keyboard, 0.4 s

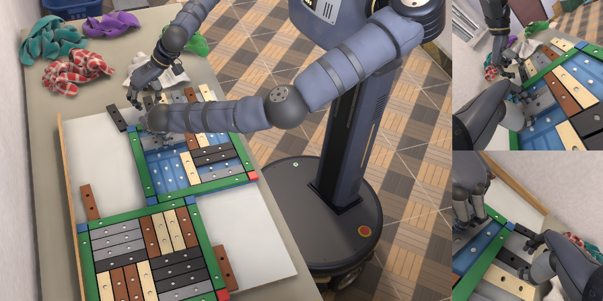R -236 1024 1136, 1 100 0, -95 1 -31, 36, tips 15 21 125, 24 72 125, 6 72 125, -10 40 66, -21 39 60. L -177 1021 981, -3 100 5, 33 6 -94, 23, tips 15 -27 124, 24 -65 126, 6 -66 126, -10 -43 56, -22 -41 51. Base. Camera 1810, 0 74 68, 100 0 0

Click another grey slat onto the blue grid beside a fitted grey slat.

R> d1 f15 L> a1 f9 k1 x15 thumb -1 9 2 index 1 -6 1 middle 0 -4 1
